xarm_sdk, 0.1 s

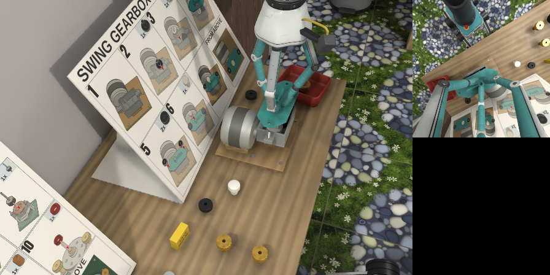R 416 -130 116, 0 0 -100, 92 39 0, 10, tips 0 -11 198, 10 6 199, -10 6 199. Camera 371 425 648, 21 -63 -75, -97 -24 -6
arm.set_servo_cartesian([416.2, -129.9, 116.3, 180.0, 0.1, 112.8])
arm.set_gripper_position(49)
arm.move_thumb(0.0, -11.3, 198.1)
arm.move_index(10.1, 5.7, 199.0)
arm.move_middle(-10.0, 5.8, 199.3)

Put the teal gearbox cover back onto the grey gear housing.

arm.set_servo_cartesian([417.2, -128.9, 113.2, 180.0, 0.1, 115.3])
arm.set_gripper_position(0)
arm.move_thumb(0.0, -1.9, 195.1)
arm.move_index(-3.4, -2.4, 193.1)
arm.move_middle(4.7, -2.8, 192.9)
